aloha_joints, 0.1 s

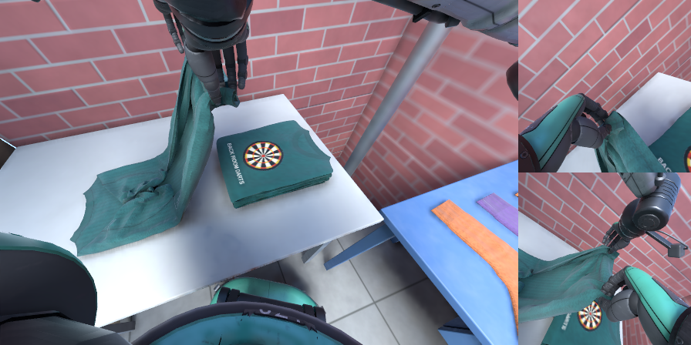R joints 109 11 -72 113 -119 94 -105, 394 134 1121, 16 7 -99, 90 39 17, 0, tips 17 45 121, 20 60 126, 5 58 125, -13 52 122, -28 53 109. L joints -26 134 48 107 79 -67 76, 572 232 1119, 16 6 -99, -94 -31 -17, 1, tips 17 -45 122, 21 -63 127, 5 -59 126, -13 -52 122, -28 -53 109. Torso joints 229. Base. Head 10 45. Camera 139 15 1272, 59 12 -80, 17 -98 -2
[-0.458, 2.338, 0.830, 1.872, 1.385, -1.162, 1.324, 0.01, 0.017, -0.045, 0.122, 0.021, -0.063, 0.127, 0.005, -0.059, 0.126, -0.013, -0.052, 0.122, -0.028, -0.053, 0.109, 1.901, 0.185, -1.262, 1.970, -2.071, 1.639, -1.828, 0.00, 0.017, 0.045, 0.121, 0.020, 0.060, 0.126, 0.005, 0.058, 0.125, -0.013, 0.052, 0.122, -0.028, 0.053, 0.109, 0.229, 0.000, 0.000, 0.000, 0.175, 0.784]

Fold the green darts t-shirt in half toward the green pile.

[-0.429, 2.292, 0.806, 1.900, 1.372, -1.179, 1.322, 0.00, 0.021, -0.080, 0.099, 0.019, -0.034, 0.114, 0.005, -0.044, 0.119, -0.012, -0.052, 0.121, -0.027, -0.053, 0.109, 1.906, 0.151, -1.266, 1.951, -2.072, 1.628, -1.832, 0.00, 0.021, 0.077, 0.100, 0.020, 0.033, 0.114, 0.005, 0.046, 0.119, -0.013, 0.051, 0.122, -0.028, 0.053, 0.109, 0.229, 0.002, -0.004, -0.016, 0.175, 0.784]
